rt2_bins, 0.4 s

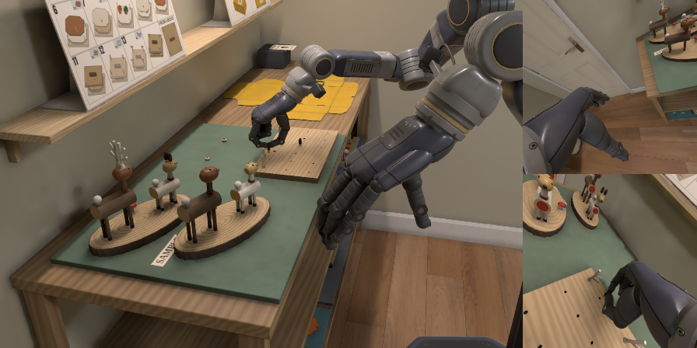R 527 -244 54, 7 2 -100, 96 27 8, 0, tips 17 36 106, 19 55 108, 7 45 64, -10 42 58, -22 41 52. L 374 380 234, 0 0 -100, -99 -17 0, 96, tips 15 12 123, 21 -106 124, 4 -106 125, -13 -107 122, -28 -104 102. Base. Camera 475 897 565, 5 -89 -45, -100 -4 -3

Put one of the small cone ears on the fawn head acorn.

0 131 137 184 128 128 139 255 128 128 128 128 128 128 128 128 128 128 128 128 128 128 128 128 128 128 128 128 128 0 128 128 128 128 128 128 128 128 128 128 128 128 128 128 128 128 128 128
